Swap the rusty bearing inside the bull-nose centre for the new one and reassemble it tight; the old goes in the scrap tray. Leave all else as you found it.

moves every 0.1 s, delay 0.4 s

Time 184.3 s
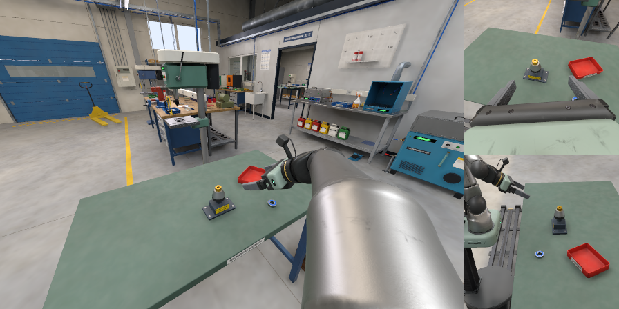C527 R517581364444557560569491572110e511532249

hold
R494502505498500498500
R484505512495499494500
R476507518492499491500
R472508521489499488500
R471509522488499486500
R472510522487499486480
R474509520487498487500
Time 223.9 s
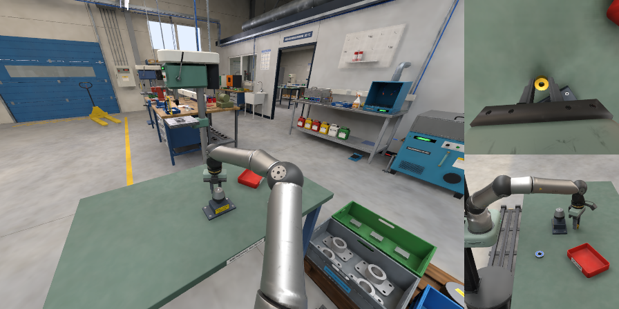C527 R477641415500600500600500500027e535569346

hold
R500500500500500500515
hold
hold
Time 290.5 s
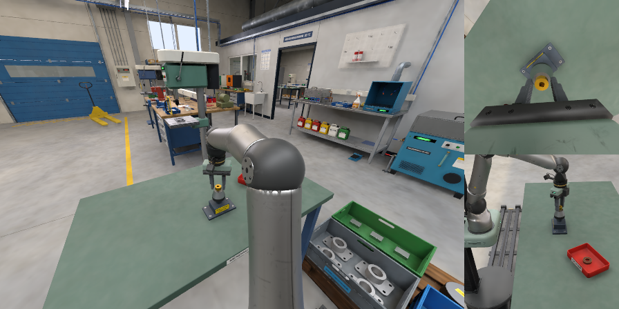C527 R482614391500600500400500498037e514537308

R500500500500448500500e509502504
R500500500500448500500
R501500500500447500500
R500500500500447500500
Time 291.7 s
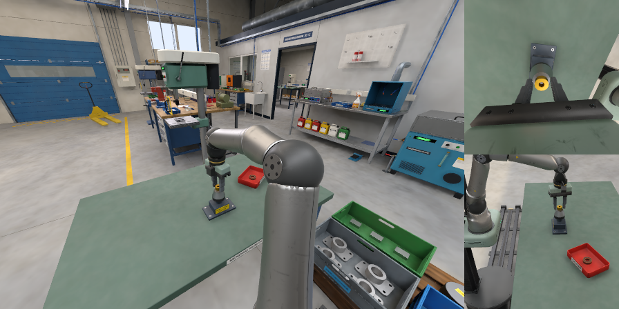C527 R482614391500600500575500434037e524539313

R500500500500521500500
R500500500500543500500
R500500500500551500500
R500500500500553500500e492497495
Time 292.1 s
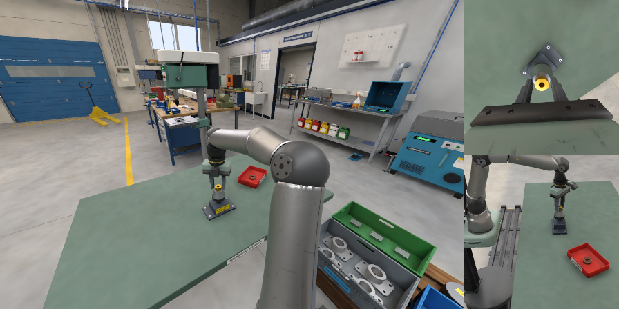C527 R482614391500600500599500484037e528541315

R500500500500553500500
R500500500500553500500
R500500500500552500500
R500500500500552500500
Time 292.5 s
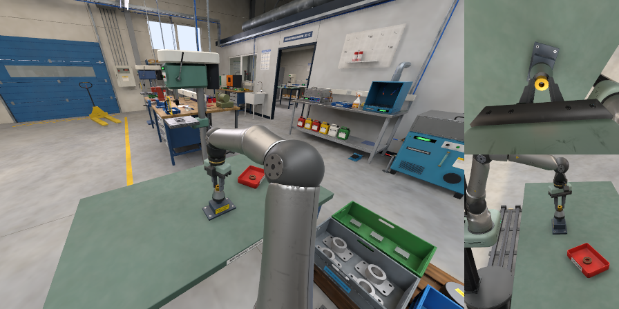C527 R482614391500600500571500430027e524539313

R500500500500553500500
R500500500500553500500
R500500500500553500500
R500500500500553500500
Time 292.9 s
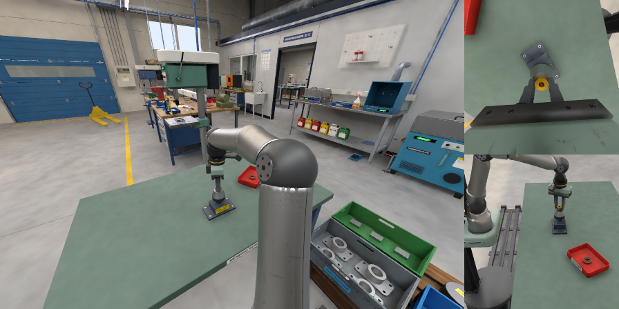C527 R482614391500600500499500400027e520538311

R500500500500552500500
R500500500500552500500e497500500
R500500500500553500500
R500500500500553500500
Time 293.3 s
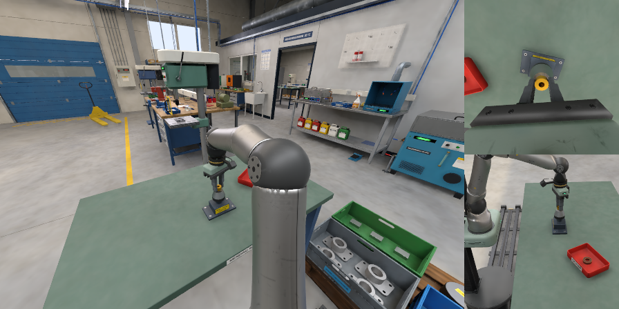C527 R482614391500600500427500431027e516537309

R500500500500553500500
R500500500500553500500
R500500500499553500500
R500500500500552500500
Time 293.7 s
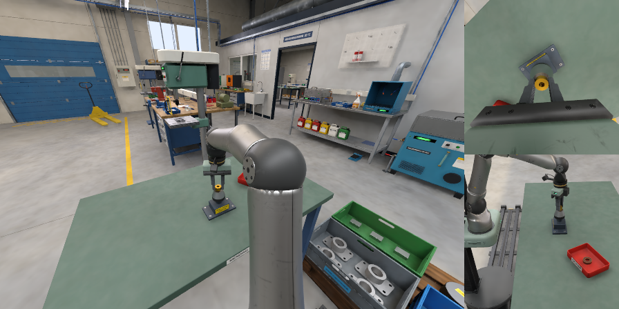C527 R482614391500600500400500504027e514537308

R500500500500552500500
R500500500500553500500
R500500500500553500500
R500500500500553500500
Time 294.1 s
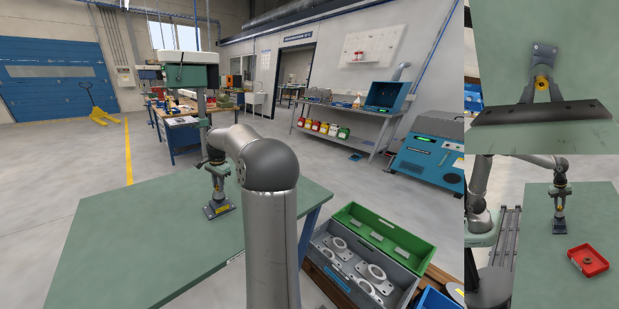C527 R482614391500600500433500575027e511537308

R500500500500552500500
R500500500500553500500e498500500
R500500500500553500500
R500500500500549500500
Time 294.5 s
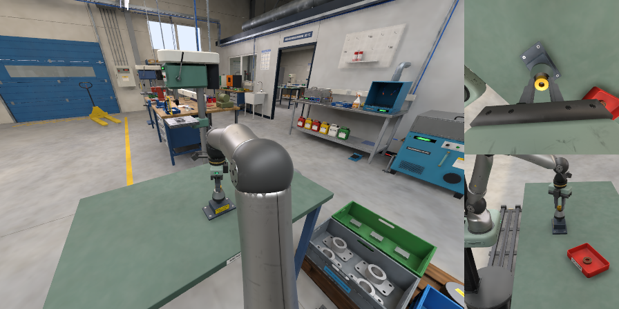C527 R482614391500600500507500600027e509536307

R500500500500531500500
hold
hold
hold
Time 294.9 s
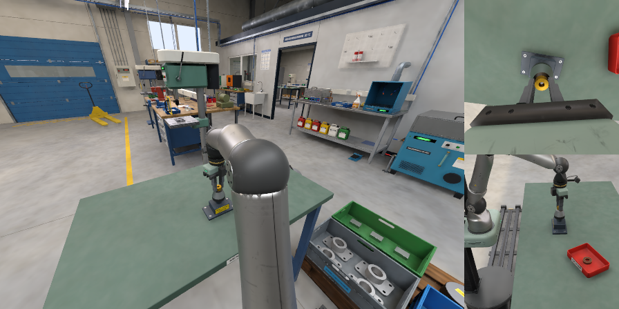C527 R482614391500600500576500565027e507536306

R500500500500478500510
R500500500500455500500
R500500500500448500500
R500500500500448500500
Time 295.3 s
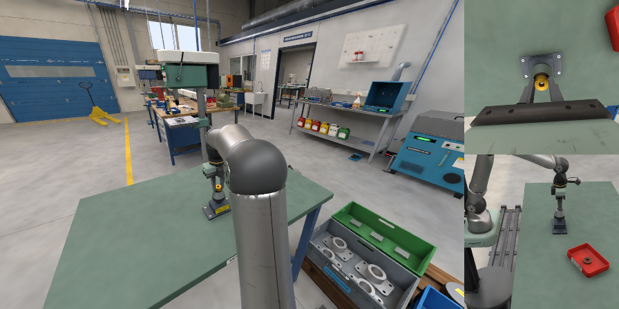C527 R482614391500600500586500550027e506536306

R500500500500447500500
R500501500500447500500
R500501500500447500500
R500500500499447500500e508501504
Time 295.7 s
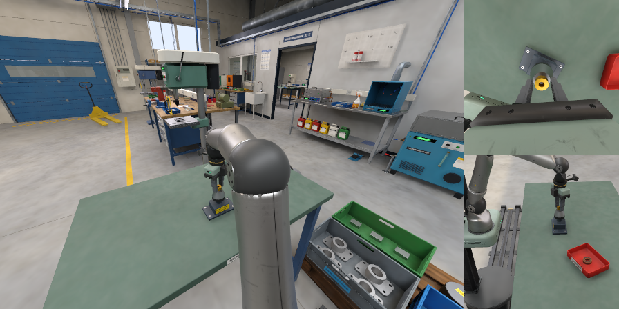C527 R482614391500600500541500591037e507536306

R500500500499448500500
R501500501500448500500
R500500500500447500500
R500500500500447500500
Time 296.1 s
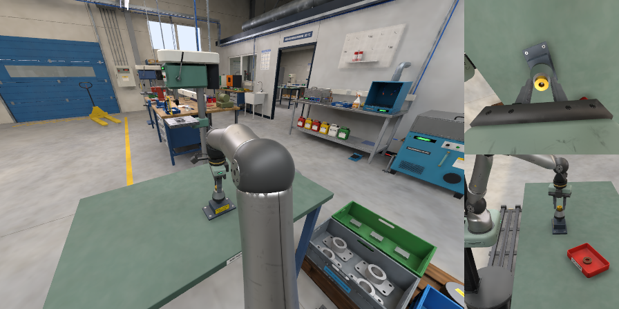C527 R482614391500600500462500593037e509536307

R500500500500447500500
R500500500500447500500
R500500500500447500500
R500500500500448500500e509502503
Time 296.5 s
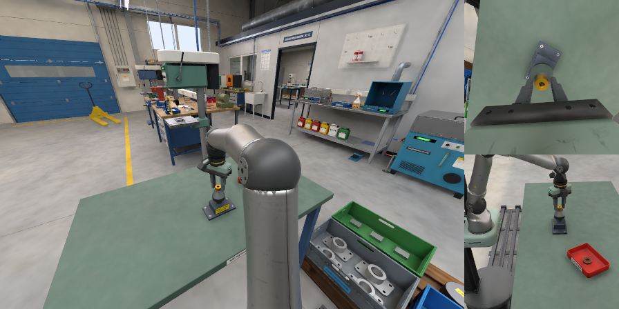C527 R482614391500600500407500538037e512537308

R500500500500448500500
R500500500500447500500
R500500500500447500500
R500500500500448500500
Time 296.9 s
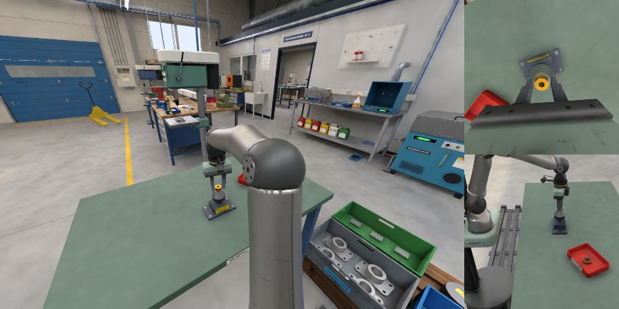C527 R482614391500600500409500460037e514537309

R500500500500447500500
R500500500500447500500
R500500500500448500500e512503505
R500500500500448500500
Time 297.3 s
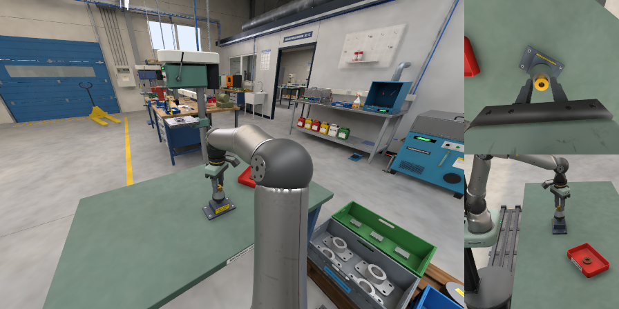C527 R482614391500600500465500406037e518538310

R501500500500447500500
R500500500500447500500
R500500500500447500500
R500500500500451500500
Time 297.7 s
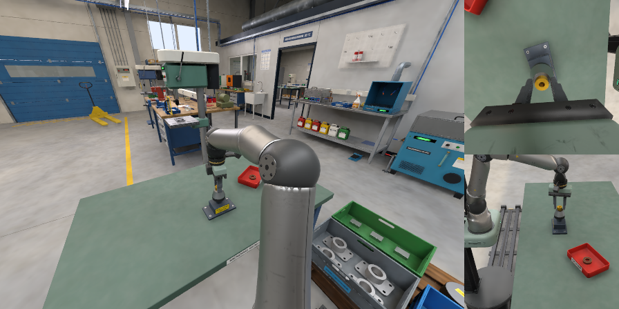C527 R482614391500600500543500410037e522539312

R500500500500470500500
R500500500500493500463
R500500500500521500500
R500500500500542500500
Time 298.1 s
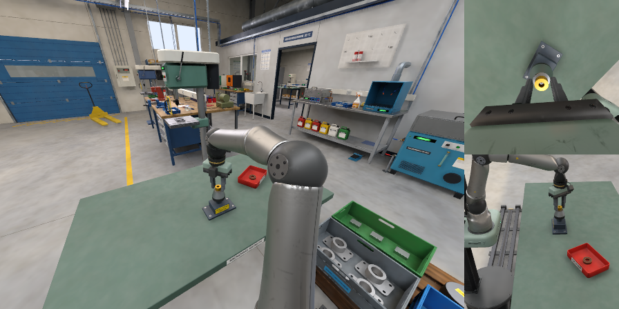C527 R482614391500600500595500468037e526540314

R500500500500551500500
R500500500500553500500
R500500500500553500500e493497496
R500500500500553500500
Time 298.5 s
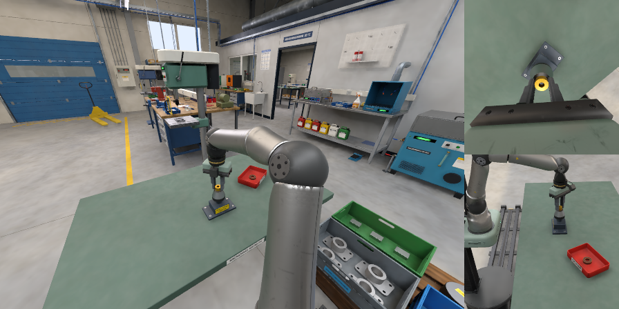C527 R482614391500600500593500463027e527540314

R500500500500553500500
R500500500500553500500
R500500500500552500500
R500500500500552500500
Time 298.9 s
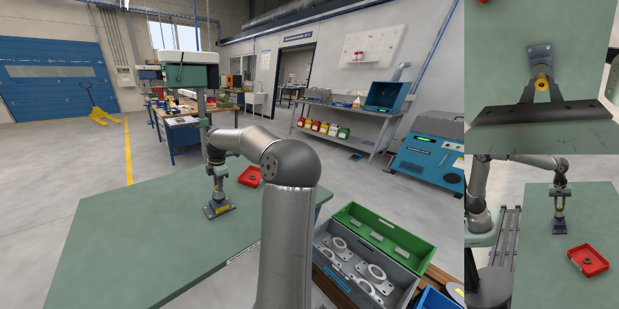C527 R482614391500600500538500408027e522539312

R500500500500553500500
R500500500500553500500
R500500501500553500500
R500500501500553500500
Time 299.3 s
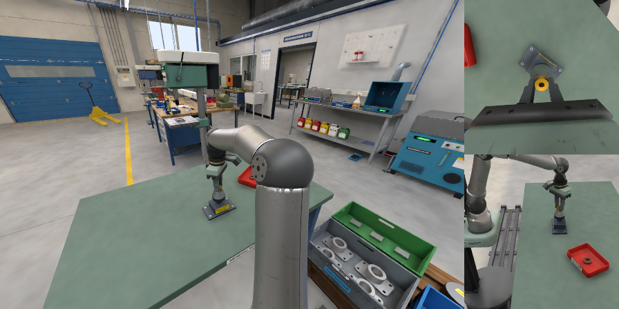C527 R482614391500600500460500408027e518538310

R500500501500553500500e497500499
R500500501500553500500
R500500501500553500500
R500500501500552500500
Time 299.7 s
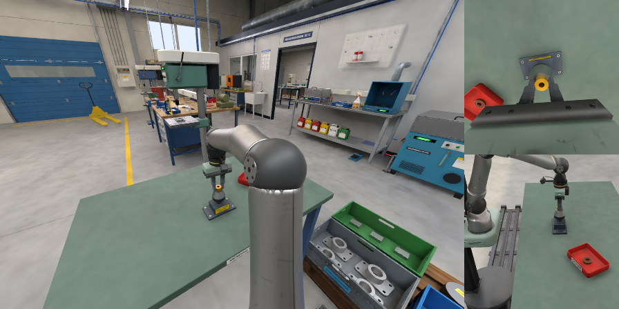C527 R482615391500600500406500465027e515537309

R500500501500552500500
R500500501500553500500
R500500501500553500500
R501500500500553500500
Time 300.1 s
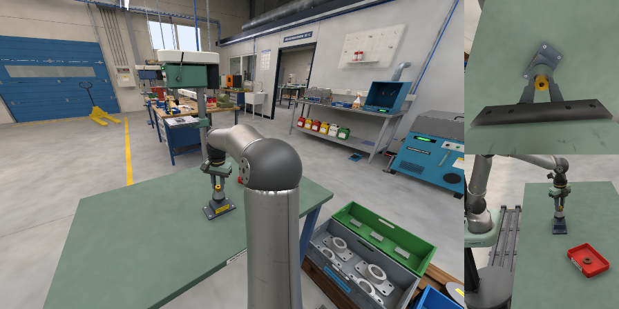C527 R482614391500600500410500543027e513537308

R501500500500553500500
R501500500500553500500
R501500500500552500500
R501500500500552500500e498500500
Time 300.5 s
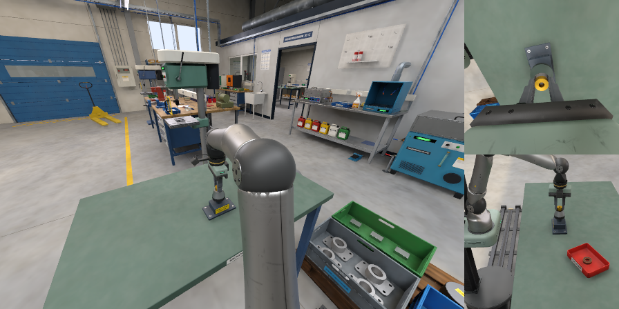C527 R482615391500600500468500595027e510537307

R501500500500553500500
R501500500500549500500
R500500500500531500500
hold
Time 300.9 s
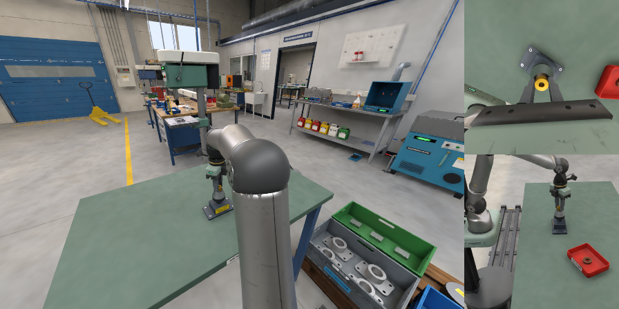C527 R482615391500600500545500589027e507536306

hold
hold
R500500500500478500510
R500500500500456500500
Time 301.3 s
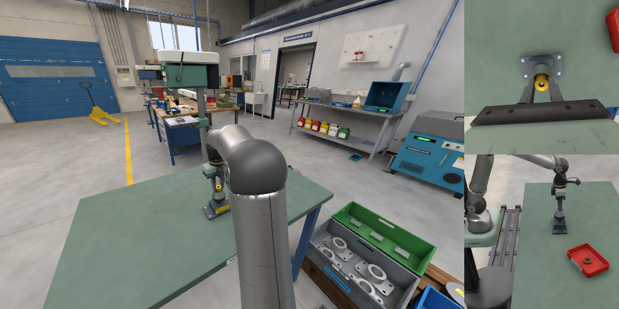C527 R482615391500600500586500550027e506536306

R500500500500448500500
R500500500500447500500
R500500500500447500500
R500500500500447500500
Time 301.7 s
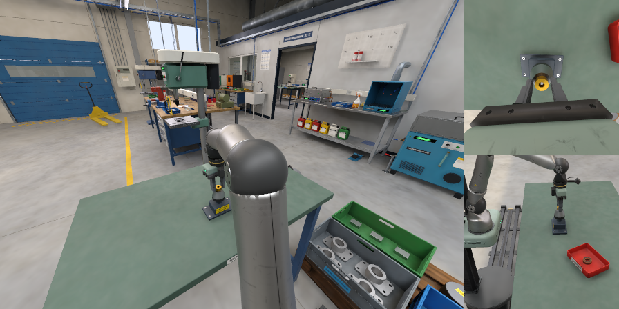C527 R482615391500600500573500568037e506536306

R500500500500447500500e508501503
R500500500500447500500
R500500500500447500500
R500500500500447500500
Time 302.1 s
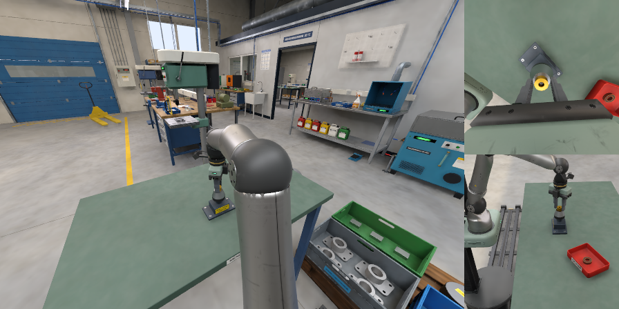C527 R482615391500600500502500600037e508536307

R501500500500448500500
R500500500500448500500
R499500500500447500500
R500500500500447500500
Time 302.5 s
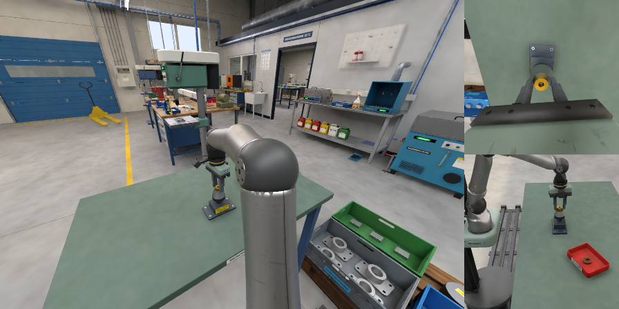C527 R482614391500600500429500570037e511537308

R500500500500448500500e508501503
R500500500500448500500
R501500500500447500500
R500500500500447500500
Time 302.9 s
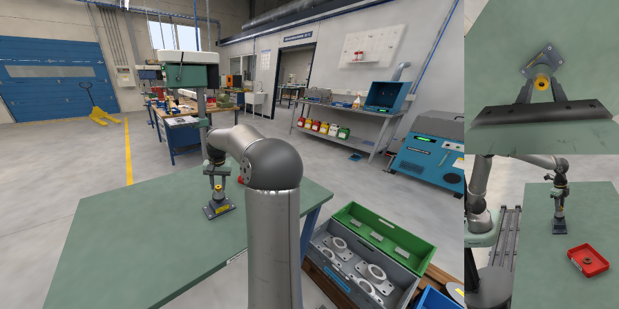C527 R482614391500600500400500498037e513537308

R500500500500447500500
R500500500501447500500
R500500500501447500500e510502503
R500500500500448500500
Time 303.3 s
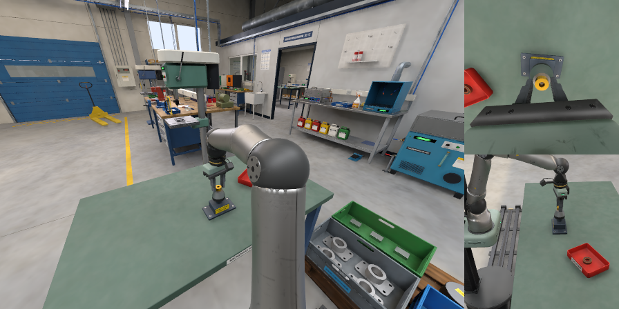C527 R482614391500600500431500427037e516537310

R500500500500448500500
R499500500500447500500
R500500500500447500500
R501500500500448500500
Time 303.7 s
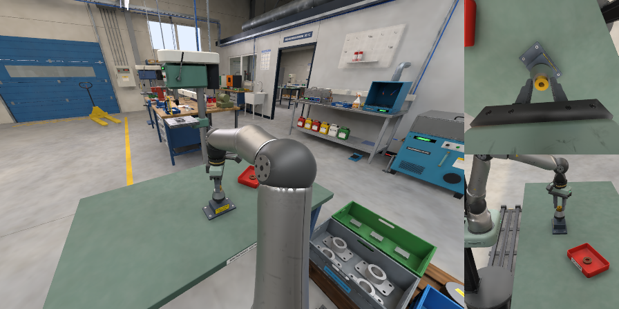C527 R482614391500600500505500400037e519538311

R500500499500448500500e513504506
R500501500500451500500
R500500501500469500500
R499500500500493500463
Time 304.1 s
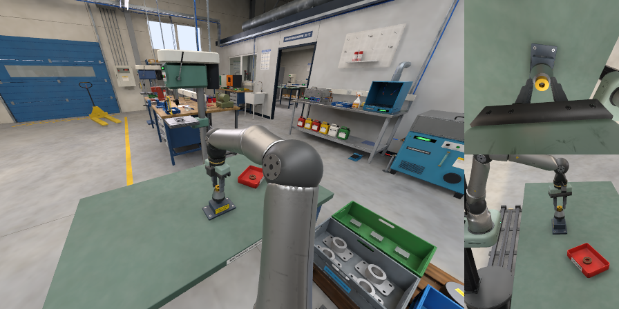C527 R482614391500600500575500434037e523539312

R500500500500521500500
R500500500500542500500
R500500500500551500500
R500500500500553500500
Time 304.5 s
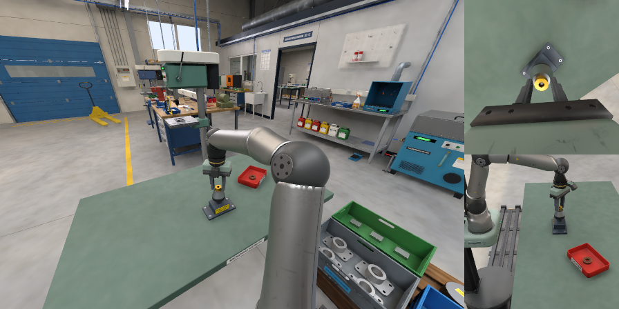C527 R482615391500600500599500484037e528541315

R500500500500553500500
R500500500500553500500
R500500500500553500500
R500500500500553500500e494498498
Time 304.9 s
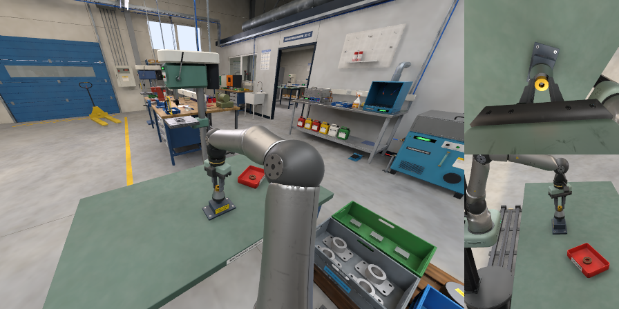C527 R482615391500600500571500430027e524539313

R500500500500553500500
R500500500500553500500
R500500500500552500500
R500500500500552500500
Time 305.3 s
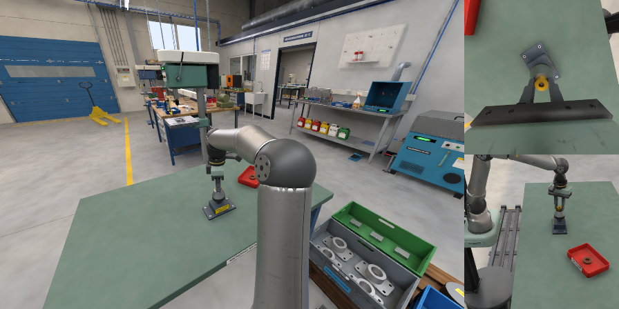C527 R482615391500600500499500400027e519538311

R500500501500553500500
R500500501500553500500
R500500501500553500500
R500500501500553500500
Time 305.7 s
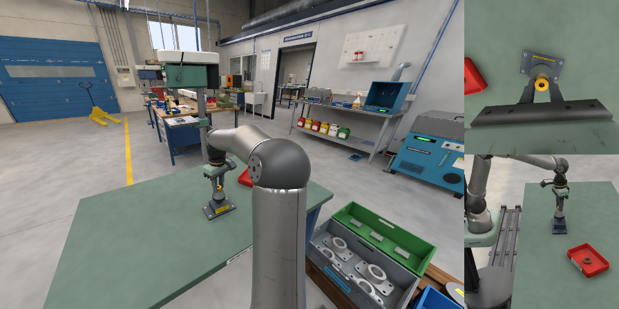C527 R482615391500600500428500431027e516537309

R500500501500553500500
R500500501500552500500e498500499
R500500501500553500500
R500500501500553500500
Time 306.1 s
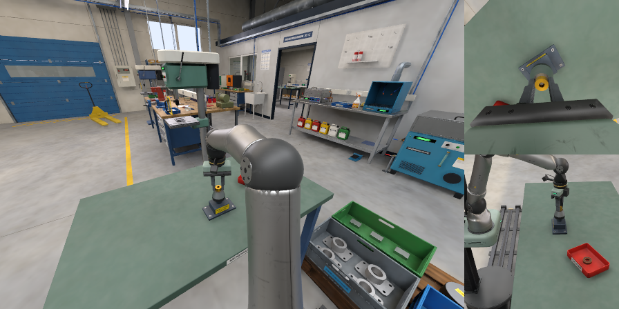C527 R482615391500600500400500504027e513537308

R501500501500553500500
R501500501500553500500
R501500500500553500500
R501500500500552500500
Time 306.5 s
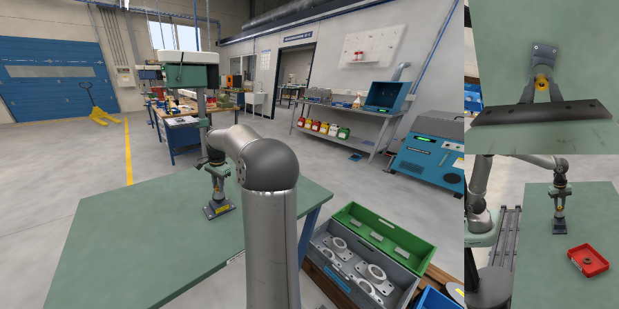C527 R482615391500600500433500575027e511537308

R501500500500552500500
R501500500500553500500
R501500500500553500500
R501500500500549500500
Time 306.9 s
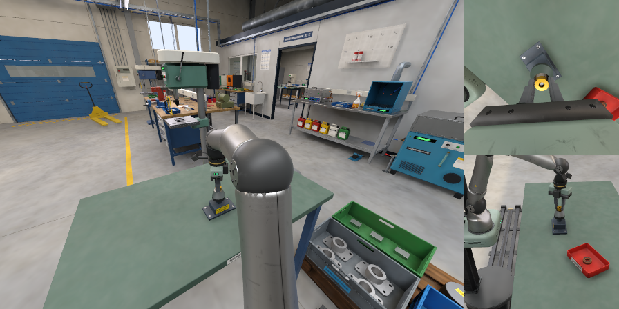C527 R482615391500600500507500600027e509537307

R501500500500531500500
hold
hold
hold
